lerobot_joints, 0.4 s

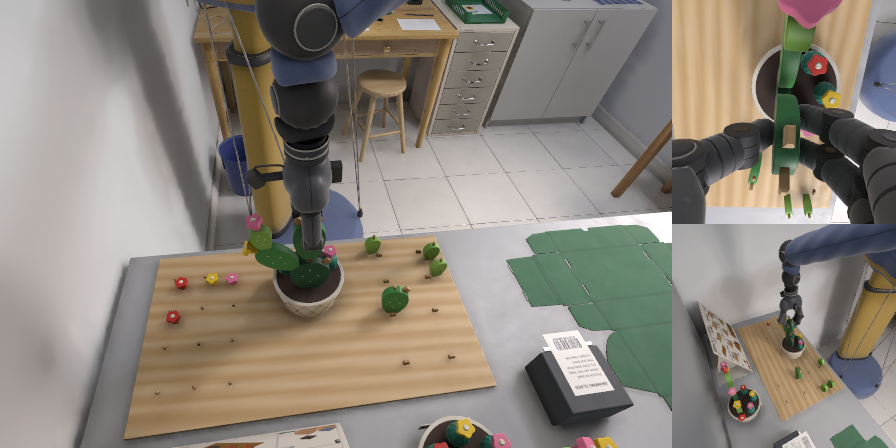R joints 101 24 109 121 66 -1 12, 273 -737 251, -1 5 -100, -43 90 5, 10, tips 0 -17 175, 15 16 177, -15 15 178. Torso joints 893. Base. Camera 411 -1126 740, -15 65 -75, 96 28 4
{"j1.pos": 100.6, "j2.pos": 24.4, "j3.pos": 109.5, "j4.pos": 120.9, "j5.pos": 66.1, "j6.pos": -1.4, "j7.pos": 11.9, "grip.pos": 7, "thumb_x.pos": 0.0, "thumb_y.pos": -16.9, "thumb_z.pos": 175.5, "index_x.pos": 15.2, "index_y.pos": 16.1, "index_z.pos": 177.4, "middle_x.pos": -15.2, "middle_y.pos": 15.1, "middle_z.pos": 177.8, "t1.pos": 893.5, "forward.pos": 0.0, "left.pos": 0.0, "turn_left.pos": 0.0}

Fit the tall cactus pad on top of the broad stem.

{"j1.pos": 100.4, "j2.pos": 24.7, "j3.pos": 109.9, "j4.pos": 120.1, "j5.pos": 66.2, "j6.pos": -0.4, "j7.pos": 13.2, "grip.pos": 0, "thumb_x.pos": 0.0, "thumb_y.pos": 1.2, "thumb_z.pos": 167.4, "index_x.pos": 15.2, "index_y.pos": 1.2, "index_z.pos": 171.5, "middle_x.pos": -15.2, "middle_y.pos": -0.1, "middle_z.pos": 171.2, "t1.pos": 893.5, "forward.pos": 0.0, "left.pos": 0.0, "turn_left.pos": 0.0}
